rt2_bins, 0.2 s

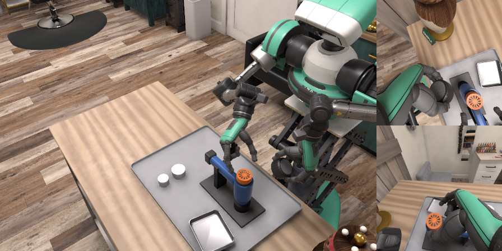R 537 93 215, 9 63 -77, 99 -15 -1, 46, tips 15 5 124, 15 88 125, 6 44 74, -10 40 66, -21 40 59. L 466 188 227, 28 -58 -76, 9 -78 63, 52, tips 15 -13 124, 24 -79 126, 6 -81 125, -10 -43 56, -22 -42 51. Base. Camera 1016 555 957, -40 -63 -66, -81 58 -6

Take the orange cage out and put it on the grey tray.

0 128 128 127 128 128 128 137 128 129 128 128 126 128 128 128 128 128 128 128 128 128 128 128 128 128 128 128 128 157 128 128 128 128 128 128 128 128 128 128 128 128 128 128 128 128 128 128
